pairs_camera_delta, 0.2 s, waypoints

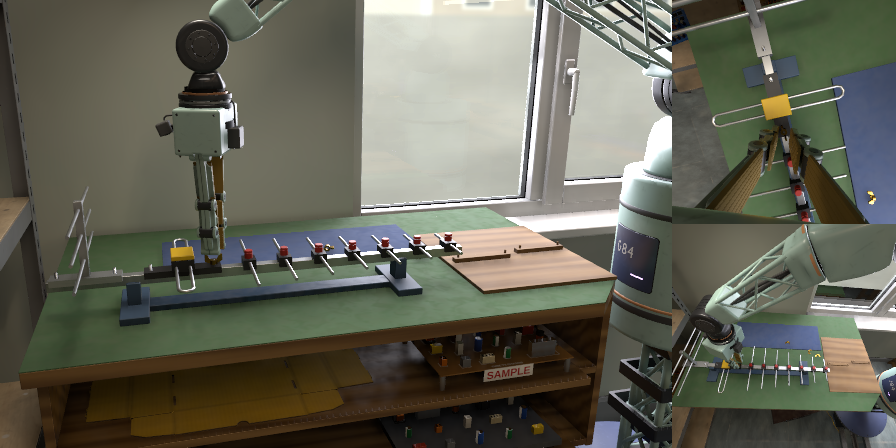R -223 28 1177, 0 96 29, 11 -29 95, 22. Base. Camera 1293, 0 -96 -29

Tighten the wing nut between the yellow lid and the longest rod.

position x=+0 y=+0 z=+0 rotation rx=+0.2 ry=-20.1 rz=-5.9 | base forward=+0 left=+0 turn_left=+0.0
